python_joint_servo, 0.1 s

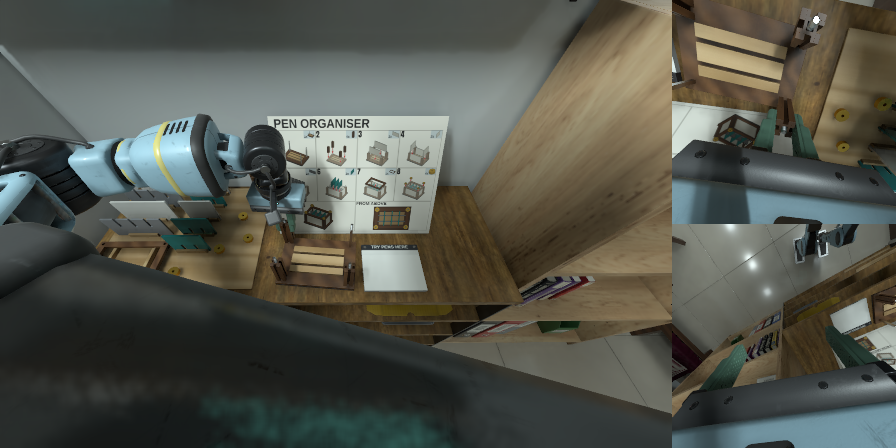R joints 17 120 29 130 -50 89 -132, 290 -321 359, 0 0 -100, 0 100 0, 110. L joints 94 49 -86 114 -101 88 -106, 430 222 91, -1 0 -100, -18 98 0, 22. Torso joints 472. Base. Head 15 53. Camera 140 19 543, 58 15 -80, 26 -97 0
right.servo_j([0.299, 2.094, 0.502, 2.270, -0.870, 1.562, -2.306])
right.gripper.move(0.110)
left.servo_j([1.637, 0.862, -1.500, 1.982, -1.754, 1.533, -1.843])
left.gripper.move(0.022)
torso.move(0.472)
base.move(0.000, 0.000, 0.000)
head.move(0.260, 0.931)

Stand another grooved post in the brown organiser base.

left.servo_j([1.617, 0.860, -1.509, 1.977, -1.776, 1.516, -1.843])
left.gripper.move(0.035)
